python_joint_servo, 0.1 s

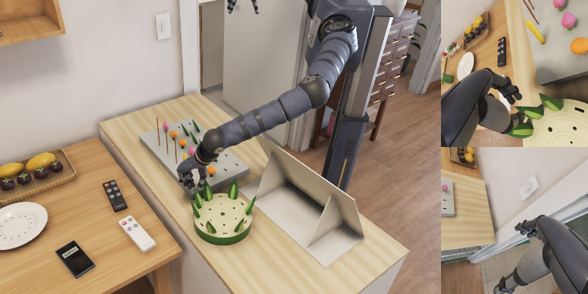R joints 145 56 -112 136 92 -78 78, 402 -181 455, 0 0 -100, 100 0 0, 96, tips 15 -12 123, 21 106 124, 4 106 125, -13 107 122, -28 104 102. L joints 72 69 -97 56 122 -45 -62, 536 590 119, -7 18 -98, -85 51 15, 19, tips 15 -30 124, 24 -64 125, 7 -64 125, -10 -41 63, -22 -39 58. Torso joints 822. Base. Camera 412 1485 959, 4 -80 -60, -100 -6 2
right.servo_j([2.524, 0.976, -1.956, 2.370, 1.599, -1.360, 1.358])
right.gripper.move(0.096)
right.move_thumb(0.015, -0.012, 0.123)
right.move_index(0.021, 0.106, 0.124)
right.move_middle(0.004, 0.106, 0.125)
right.move_ring(-0.013, 0.107, 0.122)
right.move_little(-0.028, 0.104, 0.102)
left.servo_j([1.260, 1.211, -1.700, 0.974, 2.125, -0.777, -1.086])
left.gripper.move(0.019)
left.move_thumb(0.015, -0.030, 0.124)
left.move_index(0.024, -0.064, 0.125)
left.move_middle(0.007, -0.064, 0.125)
left.move_ring(-0.010, -0.041, 0.063)
left.move_little(-0.022, -0.039, 0.058)
torso.move(0.822)
base.move(0.000, 0.000, 0.000)

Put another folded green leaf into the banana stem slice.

right.servo_j([2.524, 0.978, -1.956, 2.371, 1.600, -1.361, 1.358])
left.servo_j([1.366, 1.253, -1.726, 1.113, 1.972, -0.790, -0.865])
left.move_thumb(0.016, -0.030, 0.124)
left.move_middle(0.006, -0.063, 0.125)
left.move_ring(-0.010, -0.041, 0.065)
left.move_little(-0.021, -0.039, 0.058)
